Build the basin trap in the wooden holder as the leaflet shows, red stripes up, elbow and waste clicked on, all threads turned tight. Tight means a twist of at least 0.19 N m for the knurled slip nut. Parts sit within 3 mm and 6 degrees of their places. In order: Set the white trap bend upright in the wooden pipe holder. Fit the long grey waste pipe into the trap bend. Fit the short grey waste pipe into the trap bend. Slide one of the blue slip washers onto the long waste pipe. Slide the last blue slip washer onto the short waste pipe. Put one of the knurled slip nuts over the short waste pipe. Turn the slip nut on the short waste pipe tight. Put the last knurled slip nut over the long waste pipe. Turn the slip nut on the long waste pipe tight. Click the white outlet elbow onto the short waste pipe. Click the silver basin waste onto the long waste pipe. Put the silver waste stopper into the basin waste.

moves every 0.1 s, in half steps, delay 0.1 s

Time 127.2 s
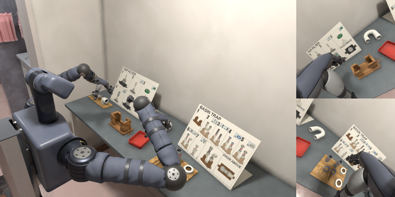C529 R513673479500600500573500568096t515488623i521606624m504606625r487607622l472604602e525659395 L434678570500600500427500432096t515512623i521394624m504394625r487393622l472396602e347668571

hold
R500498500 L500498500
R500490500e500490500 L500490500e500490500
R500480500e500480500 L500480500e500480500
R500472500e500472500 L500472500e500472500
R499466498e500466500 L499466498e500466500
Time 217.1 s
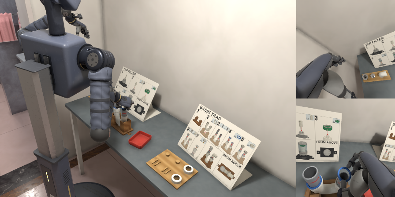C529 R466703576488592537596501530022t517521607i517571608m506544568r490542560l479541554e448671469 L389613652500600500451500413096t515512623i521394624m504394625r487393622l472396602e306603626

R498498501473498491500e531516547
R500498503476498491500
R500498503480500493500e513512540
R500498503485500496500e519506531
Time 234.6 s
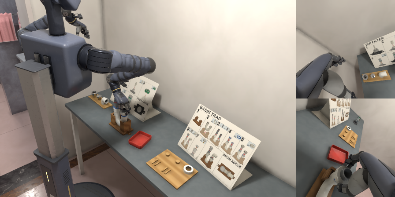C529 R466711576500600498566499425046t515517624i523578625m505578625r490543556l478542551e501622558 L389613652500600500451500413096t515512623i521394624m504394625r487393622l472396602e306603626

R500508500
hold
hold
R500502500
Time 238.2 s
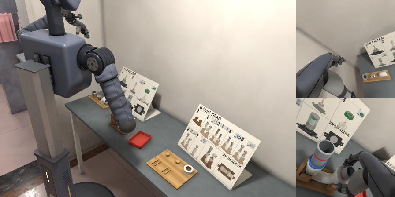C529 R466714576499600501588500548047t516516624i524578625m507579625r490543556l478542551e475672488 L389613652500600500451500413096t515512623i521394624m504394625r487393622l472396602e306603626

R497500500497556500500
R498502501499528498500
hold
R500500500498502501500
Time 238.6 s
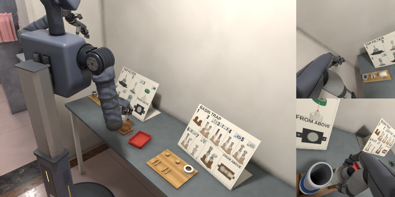C529 R465714576500600501600500505047t516516624i524578625m507579625r490543556l478542551e460676496 L389613652500600500451500413096t515512623i521394624m504394625r487393622l472396602e306603626

hold
hold
R500500500500496500500t501514498i499493499m499492498
R502502499500492500500t500506500i500497500m500497500
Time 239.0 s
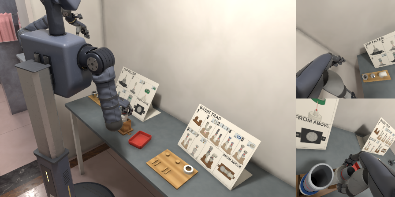C529 R465714576500600500600500504047t516516624i524578625m507579625r490543556l478542551e460676497 L389613652500600500451500413096t515512623i521394624m504394625r487393622l472396602e306603626

R502502499500484500500t500499500i500501500m500501500
R503502500500470500500t500498500i500502500m501502500e537492479
R502502499500440500500t500497500i500503500m500503500
R503500500500410500500t500497500i500504500m500504500
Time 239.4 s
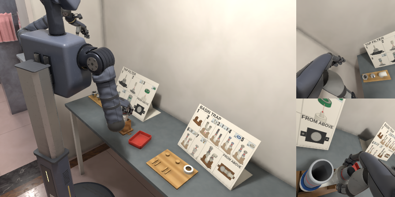C529 R466714576500600500598500518051t517514625i524580625m507580625r490543556l478542551e465675494 L389613652500600500451500413096t515512623i521394624m504394625r487393622l472396602e306603626

R500500500500398500500t499494500i500505500m500505500r500498504l501498502e617446446
R499498498501396502500t499496500r500499503l500499503
R500498500501394502500m500502500r500498507l501498505
R500500500501394502500l500499503
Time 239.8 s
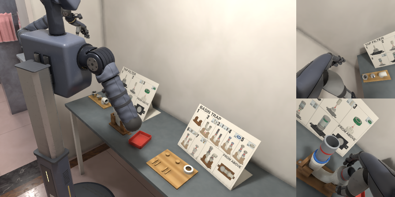C529 R466715576501600500563500578061t516509625i524585625m507585625r490542559l478541553e487665484 L389613652500600500451500413096t515512623i521394624m504394625r487393622l472396602e306603626

R500498500501396502500r500500504
R500498500500398503500r500500502l500500502
R500498500500406503500r500500502
R503498500501414502500
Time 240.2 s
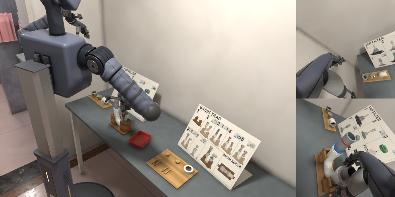C529 R465715575501600499489501599062t516508625i524585625m507586625r490541564l478540557e509647485 L389613652500600500452500413096t515512623i521394624m504394625r487393622l472396602e306603626

R503498500501420502500r500499501l500500501
R502498503500426503500l500500501
R502498503500430503500r500500501e532450569
R501498502500430500500
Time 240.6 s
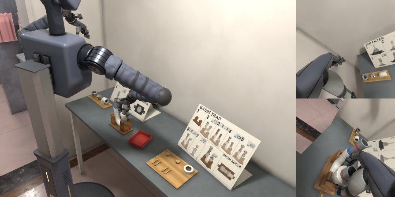C529 R466715575501600500435501576062t515508625i524585625m507586625r490540566l478540558e520634496 L389613652500600500452500413096t515512623i521394624m504394625r487393622l472396602e306603626

R501498502500424500500l501499501
R498498501500420503500
R497498502500412503500
R498498501500402500500
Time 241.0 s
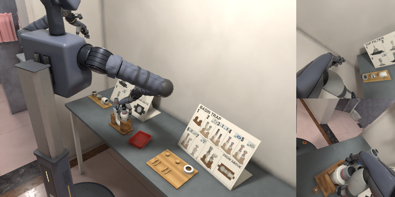C529 R466715575501600500404500529062t515508625i524585625m507586625r490540566l479539560e522630509 L389613652500600500451500413096t515512623i521394624m504394625r487393622l472396602e306603626

R500498503500396500500e477506593
R500500503497394500500
R500500503499394498500
R498500501499396498500
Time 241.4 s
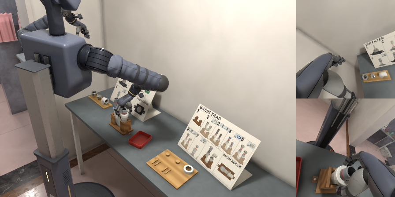C529 R466714576500600501410500456062t515508625i524585625m507586625r490540566l479539560e517632526 L389613652500600500451500413096t515512623i521394624m504394625r487393622l472396602e306603626

R500500500499396498500e462492582
R500500500500394497500
R501498502500394497500e464478572
R500498500499396498500
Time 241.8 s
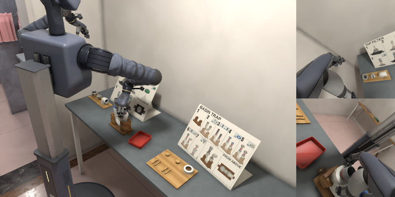C529 R466715576499600501468500405062t515508625i524585625m507586625r490540566l479539560e509631543 L389613652500600500451500413096t515512623i521394624m504394625r487393622l472396602e306603626

R501500502500396497500e470478553
R500500500500396497500
R500498500500412497500
R500500500499436498500
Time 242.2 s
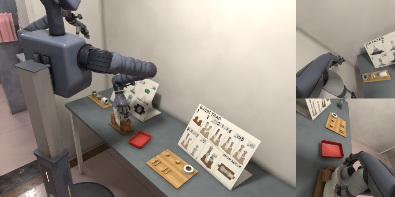C529 R466714576500600500545500411062t515508625i524585625m507586625r490540566l479539560e503626554 L389613652500600500451500413096t515512623i521394624m504394625r487393622l472396602e306603626

R500500500500464500500
R500500500500486500500
hold
R500500500
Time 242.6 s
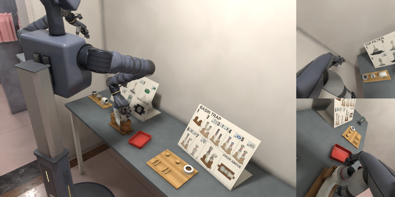C529 R466714576500600500570500429062t515508625i524585625m507586625r490540566l479539560e501625557 L389613652500600500451500413096t515512623i521394624m504394625r487393622l472396602e306603626

Rt500502500i500498500m499497500
R500500500500504500500t500505500i500495500m499495500
R500500500500508500500m500495500
R500500500502508499500t499504500i500495500m500495500
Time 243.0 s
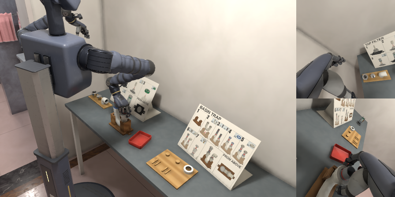C529 R466714576500600500569500428056t516511625i524582625m506582625r490540566l479539560e501625557 L389613652500600500451500413096t515512623i521394624m504394625r487393622l472396602e306603626

R500500500502508499500t499504500i500495500m500495500
R500502500500518500500t500504500i500495500m500495500
R500504500500532500500t500499500i500495500m500499500
R500504500500558500500t501505499i500498499m500498499r500500499
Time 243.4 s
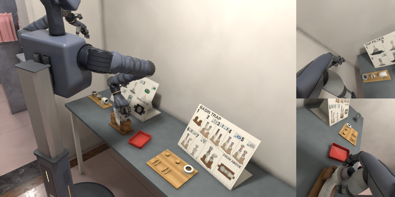C529 R466715576501600500560500420049t514513625i524577626m506578626r490540566l479539560e501626556 L389613652500600500451500413096t515512623i521394624m504394625r487393622l472396602e306603626

R500502500501586502500t502512498i499497499m500495498r500500497l500500498e518514471
R500502500501600502500t502517498i499494499m500492498
R500502500500604500500r500500497l501500497
R500500500501604502500t502516498i499491499m500490498r500500497e535512446
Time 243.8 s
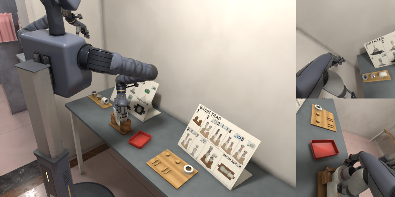C529 R466715576501600500500500400047t515515624i524577625m506578625r490540564l479539558e504629550 L389613652500600500451500413096t515512623i521394624m504394625r487393622l472396602e306603626

R502500499501604502500r500500497l501501497
R502500499501604502500r500500497
R501500502500602500500e538504424
R500500500502602499500m500491498r500500497l500500498
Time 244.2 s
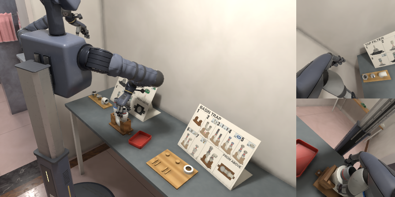C529 R466715576500600499423500437047t515515624i524577625m506577625r490540560l479540554e514632533 L389613652500600500451500413096t515512623i521394624m504394625r487393622l472396602e306603626

R500500500503604500500
R502500499503604500500e530492410
R502500499503602500500r499501498l500501498
R500500500503594500500
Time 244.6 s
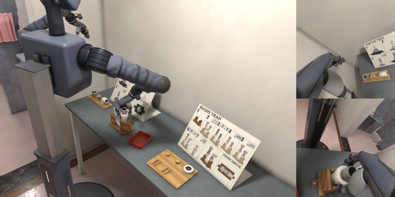C529 R466715576501600499400501500047t515515624i524577625m506578625r491540558l479540553e520631519 L389613652500600500451500413096t515512623i521394624m504394625r487393622l472396602e306603626

R500500500502586499500
R499500498502580499500t501516498r500502499l500501499
R499500498501576502500e491522432
R499500498501574502500e471552419
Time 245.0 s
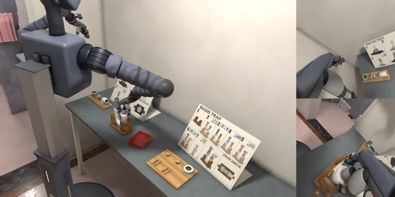C529 R466715576501600499420501560047t515515624i524577625m506577625r490542556l478541551e522629505 L389613652500600500452500413096t515512623i521394624m504394625r487393622l472396602e306603626

R499500498502576499500
R499498498502578499500
R498498501502580499500
R498500501500588497500
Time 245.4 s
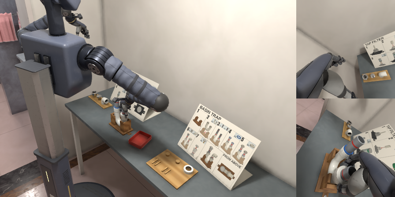C529 R466715576499600499473500596047t515515624i524577625m506577625r490543556l478542551e513643487 L389613652500600500451500413096t515512623i521394624m504394625r487393622l472396602e306603626

R500498503500598497500
R501498502500604497500
R500498500500606497500
R500498500500606497500
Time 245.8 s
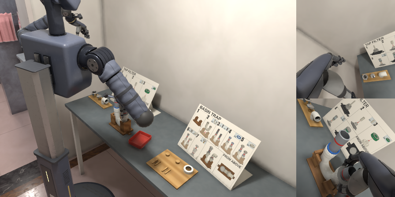C529 R466715576499600500537501593047t515515624i524577625m506577625r490543556l478542551e498657482 L389613652500600500451500413096t515512623i521394624m504394625r487393622l472396602e306603626

R498498501500604497500
R498498501500604497500e376560551
R498498501499604498500
R497500500499582498500
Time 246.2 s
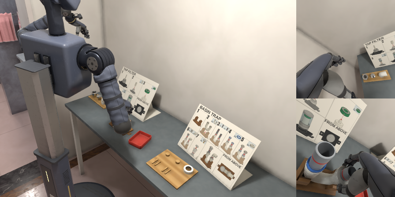C529 R466715576499600501592500539047t515515625i524576625m506577625r490543556l478542551e472672487 L389613652500600500451500413096t515512623i521394624m504394625r487393622l472396602e306603626

R497500500498554497500e452514546
R499500498497528500500
R500500500498510501500
hold
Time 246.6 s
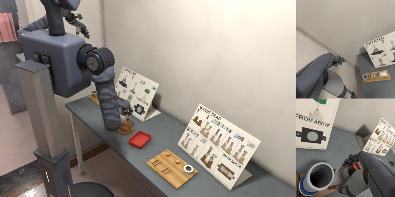C529 R466715576500600500600500505047t515515625i524576625m506577625r490543556l478542551e459677495 L389613652500600500451500413096t515512623i521394624m504394625r487393622l472396602e306603626

hold
R500498500499498498500t501514498i499494499m500493498
R500496500500494500500t500506500i499497500m500497500
R500496500500484500500t500499500i500501500m500501500
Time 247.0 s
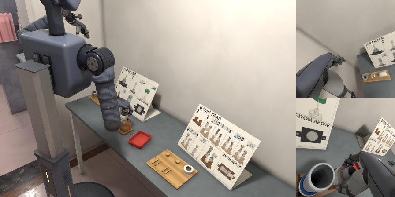C529 R466715576500600500600500506047t515514625i524576625m506577625r490543556l478542551e459677496 L389613652500600500451500413096t515512623i521394624m504394625r487393622l472396602e306603626

R500498500500468500500t500498500i500502500m500502500e537492479
R502498499500438500500t499497500i500503500m500503500
R502498499500412500500t499496500i500504500m500504500e601464444
R500500497500398500500t499494500i500506500m500506500r500500503l500499503
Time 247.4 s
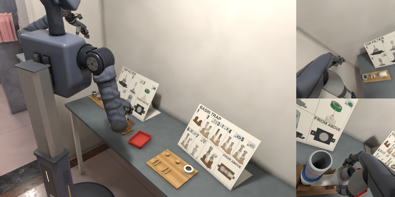C529 R466715576500600499592500540053t515511625i524579625m506580625r490543556l478542551e467675491 L389613652500600500451500413096t515512623i521394624m504394625r487393622l472396602e306603626

R500500500501396502500t500497500i500505500m500505500r500499504
R500500500501396502500r500498507l501498506e623424470
R498500501501394502500t500501500l500499503
R499500498500394503500r500500503
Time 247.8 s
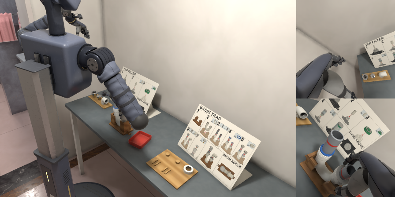C529 R466715576501600500537500593062t515507625i524585625m506585625r490541562l479540555e492662482 L389613652500600500451500413096t515512623i521394624m504394625r487393622l472396602e306603626

R499498498500396503500r500500502l500500502
R500498500500404503500r500500502
R503498500500414503500
R503498500500420503500r500500502l500500502
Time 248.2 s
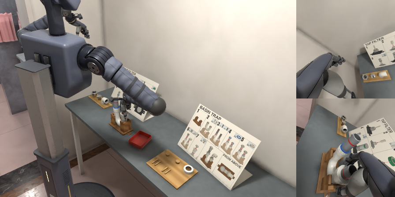C529 R465715575501600499464501593062t515508625i524585625m506585625r490541565l478539558e512644487 L389613652500600500452500413096t515512623i521394624m504394625r487393622l472396602e306603626

R502498503501424502500
R502500503501428502500l501500501e529454568
R501500502500426503500
R501498502498422501500
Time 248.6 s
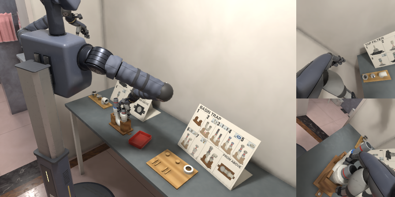C529 R466715575501600500420501560062t515508625i524585625m506585625r490541566l479539559e521632500 L389613652500600500451500413096t515512623i521394624m504394625r487393622l472396602e306603626

R498498501498418501500
R497498502498410501500
R497498502498400501500
R498500501498396501500e476506591
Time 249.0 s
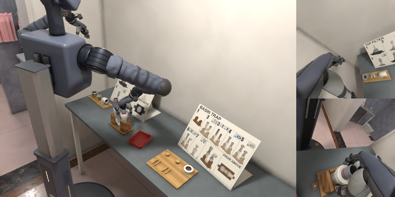C529 R466715576501600500400501499062t515508625i524585625m506585625r490541566l479539559e520632513 L389613652500600500451500413096t515512623i521394624m504394625r487393622l472396602e306603626

R500500503500396500500
R500498503500394500500
R500498500499394498500
R500500500498396497500e462490582
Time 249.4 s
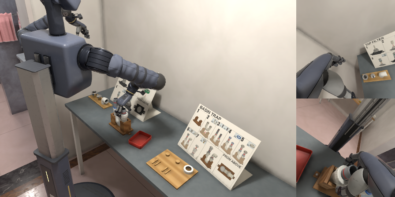C529 R466715576499600501430500429062t515508625i524585625m506585625r490541566l479539559e514633531 L389613652500600500451500413096t515512623i521394624m504394625r487393622l472396602e306603626

R500500500499396498500
R500500503499396498500e465478569
R498500501500396497500
R501498502500394497500
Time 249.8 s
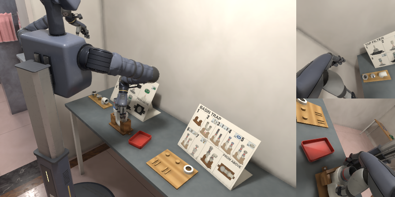C529 R466715576499600500510500401062t515508625i524585625m506585625r490541566l479539559e505629550 L389613652500600500452500413096t515512623i521394624m504394625r487393622l472396602e306603626

R500500500499398498500e474478542
R500500500499418498500
R500500500500440497500
R500500500502468499500
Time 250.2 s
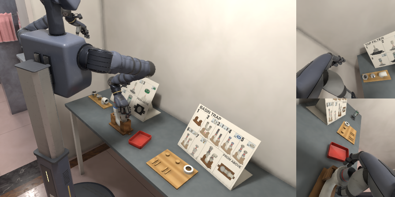C529 R466715576500600500563500423062t515508625i524585625m506585625r490541566l479539559e501626556 L389613652500600500451500413096t515512623i521394624m504394625r487393622l472396602e306603626

hold
R500500500500500500500
hold
Rt500503500i500495500m500496500
R499498498500504500500m500495500
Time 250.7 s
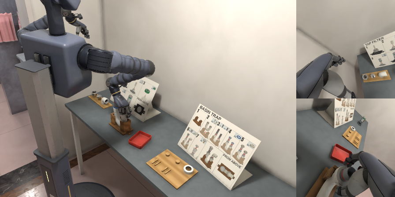C529 R466715576500600500570500429060t515509625i524584625m506584625r490541566l479539559e501625557 L389613652500600500451500413096t515512623i521394624m504394625r487393622l472396602e306603626

R499500498500508500500t500503500i500495500m500495500
R500500500500508500500t500503500i500495500m500495500
R500500500500510500500t500503500i500495500m500495500
R500502500500520500500t500504500i500495500m500495500
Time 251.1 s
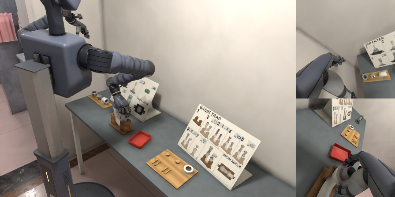C529 R466715576501600500566500425051t515512625i524577625m506578625r490541566l479539559e501626556 L389613652500600500451500413096t515512623i521394624m504394625r487393622l472396602e306603626

R500504500500536500500t500499500i499500500m500495500
R500504500500564500500t501505499i499498499m500498499r500500499
R500504500501590502500t502511498i499496499m500495498r500500497l500500498
R500502500501602502500t502517498i500493499m500493498e525516461
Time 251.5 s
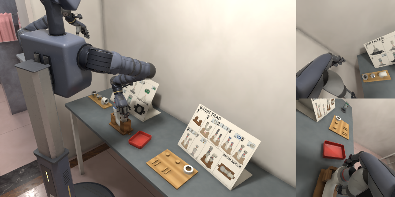C529 R466715576501600500534500406049t515513624i523576625m506577625r490541566l479539559e502628554 L389613652500600500451500413096t515512623i521394624m504394625r487393622l472396602e306603626

R501500502500604500500t501515498i500493499m500492498r500500497l500500497
R501500502500604500500t501516498i499491499m499490498r500500497
R500500500501602502500r500500497l501501498e539508435
R502500499503602500500r500500497l501501498
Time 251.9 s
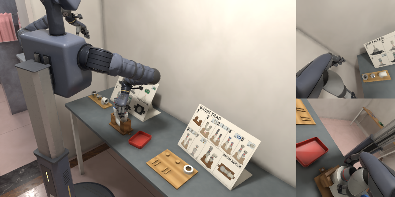C529 R466716576501600499458500409047t515514624i524576625m506577625r490541562l479540556e508632544 L389613652500600500451500413096t515512623i521394624m504394625r487393622l472396602e306603626

R500500500503604500500m500490498r500500497l500501498
R500500500501604502500e536500415
R502500499501602502500r500501497l500500498
R502500499502602499500
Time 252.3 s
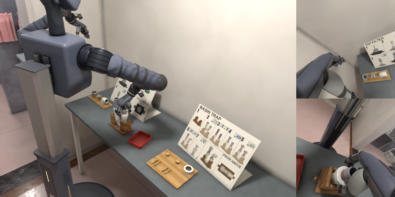C529 R466716576500600499406500465047t514514624i524575625m506577625r490541559l479541554e516632527 L389613652500600500451500413096t515512623i521394624m504394625r487393622l472396602e306603626

R502500499502602499500l500501498e524488416
R502500499503596500500r499501499
R502500499503590500500e506500425
R502500499502584499500e491524419
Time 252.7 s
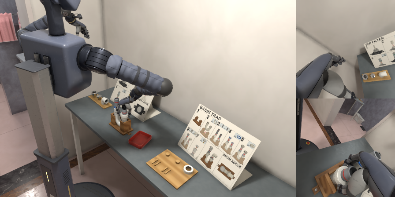C529 R466716576500600499408501538047t514514624i524576625m506577626r490542557l478542552e522631510 L389613652500600500452500413096t515512623i521394624m504394625r487393622l472396602e306603626

R499498498503580500500e474544417
R499498498502578499500e464552419
R499498498502578499500
R500500500502580499500
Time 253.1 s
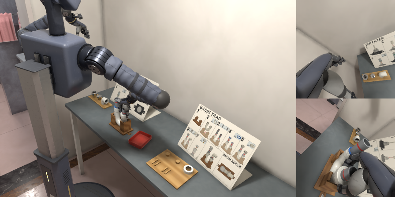C529 R466716576500600499446501584047t514514624i524575625m506577626r490542557l478542551e517638493 L389613652500600500451500413096t515512623i521394624m504394625r487393622l472396602e306603626

R498500501502586499500
R498498501500596497500
R500498500502604496500
R500498500502606496500
